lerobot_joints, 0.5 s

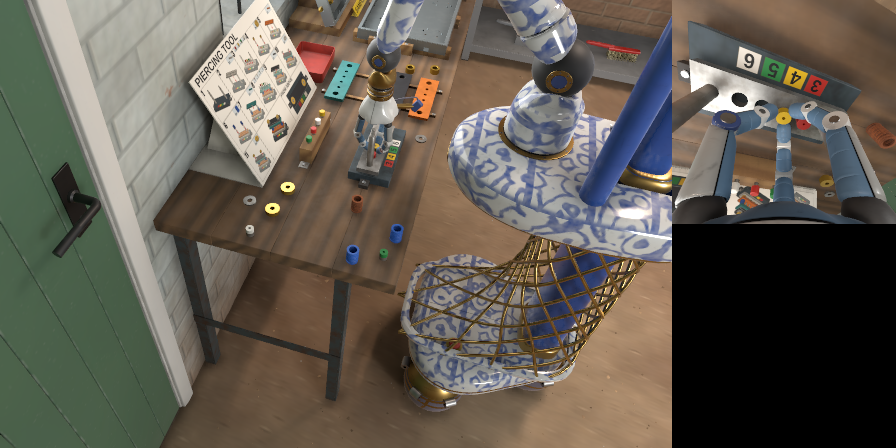R joints 5 40 1 126 0 16 -85, 406 -24 812, -3 1 -100, 16 99 1, 16, tips 0 -17 146, 14 7 147, -14 8 146. Torso joints 572. Base. Camera 230 1047 1745, 16 -64 -75, -96 -29 5
{"j1.pos": 5.0, "j2.pos": 39.6, "j3.pos": 0.7, "j4.pos": 126.5, "j5.pos": 0.3, "j6.pos": 16.0, "j7.pos": -85.3, "grip.pos": 11, "thumb_x.pos": 0.0, "thumb_y.pos": -16.6, "thumb_z.pos": 146.0, "index_x.pos": 13.9, "index_y.pos": 7.2, "index_z.pos": 147.0, "middle_x.pos": -14.1, "middle_y.pos": 7.9, "middle_z.pos": 146.1, "t1.pos": 572.0, "forward.pos": 0.0, "left.pos": 0.0, "turn_left.pos": 0.0}

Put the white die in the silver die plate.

{"j1.pos": 2.8, "j2.pos": 31.8, "j3.pos": -1.2, "j4.pos": 127.8, "j5.pos": 2.5, "j6.pos": 22.2, "j7.pos": -86.7, "grip.pos": 17, "thumb_x.pos": 0.0, "thumb_y.pos": -19.9, "thumb_z.pos": 146.0, "index_x.pos": 16.9, "index_y.pos": 8.9, "index_z.pos": 147.0, "middle_x.pos": -17.4, "middle_y.pos": 9.6, "middle_z.pos": 146.1, "t1.pos": 572.7, "forward.pos": 0.0, "left.pos": 0.0, "turn_left.pos": 0.0}
